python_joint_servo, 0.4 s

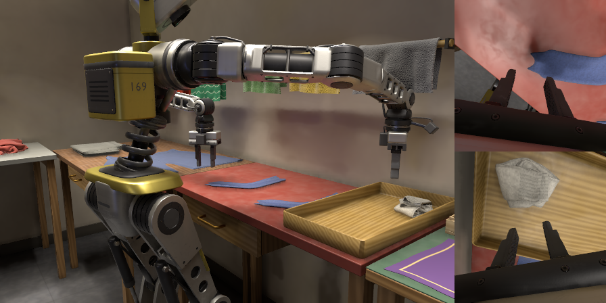R joints 85 61 -105 58 -82 73 -112, 484 -512 873, 0 0 -100, -95 -32 0, 39. L joints 73 38 -99 119 -111 80 -73, 333 108 842, 0 0 -100, 38 -92 0, 45. Torso joints 427. Base. Camera -580 -852 1130, 72 67 -18, 68 -73 -2
right.servo_j([1.491, 1.067, -1.825, 1.014, -1.426, 1.277, -1.963])
right.gripper.move(0.039)
left.servo_j([1.279, 0.656, -1.724, 2.079, -1.942, 1.401, -1.275])
left.gripper.move(0.045)
torso.move(0.427)
base.move(0.000, 0.000, 0.000)

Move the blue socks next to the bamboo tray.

right.servo_j([1.567, 1.083, -1.861, 1.044, -1.418, 1.318, -1.953])
left.servo_j([1.321, 0.665, -1.694, 2.113, -1.887, 1.439, -1.268])
torso.move(0.405)
